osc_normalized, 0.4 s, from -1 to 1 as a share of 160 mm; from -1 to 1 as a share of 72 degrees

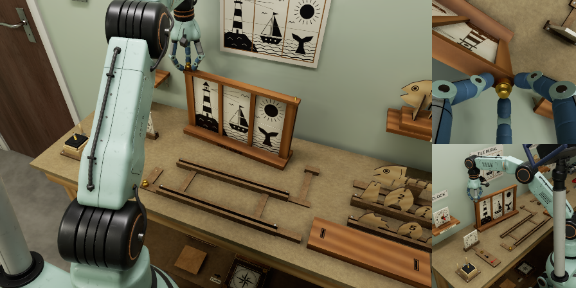R 572 155 262, 0 1 -100, 9 100 1, 29, tips 0 -22 147, 19 11 147, -20 12 146. Base. Camera -248 -314 754, 68 31 -66, 40 -91 -1

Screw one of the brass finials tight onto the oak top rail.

[-0.002, 0.001, -0.001, -0.003, -0.005, 0.622, 0.63, 0.000, 0.022, 0.005, -0.016, -0.005, 0.004, 0.013, -0.007, 0.000, 0.000, 0.000, 0.000]
